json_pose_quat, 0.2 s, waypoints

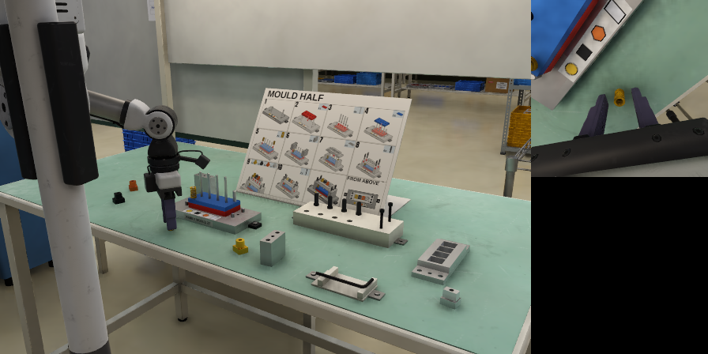R 574 45 23, 1 -1 -100, -70 -71 0, 36. Base. Camera -283 -599 452, 86 41 -30, 42 -91 -2
{"arm": {"position": [0.574, 0.045, 0.023], "rotation": [0.002, 0.925, -0.379, 0.004], "gripper": 0.036}, "base": [0.000, 0.000, 0.000]}

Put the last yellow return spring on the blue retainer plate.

{"arm": {"gripper": 0.006}}
